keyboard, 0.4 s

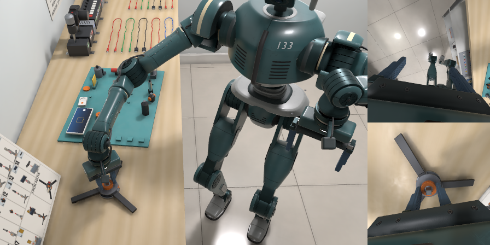R -260 979 677, 0 100 0, -85 0 -53, 36. L 312 653 532, 0 100 0, -85 0 53, 110. Base. Camera 1025, 0 71 70, 100 0 0

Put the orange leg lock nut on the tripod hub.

R> s1 e46 x36
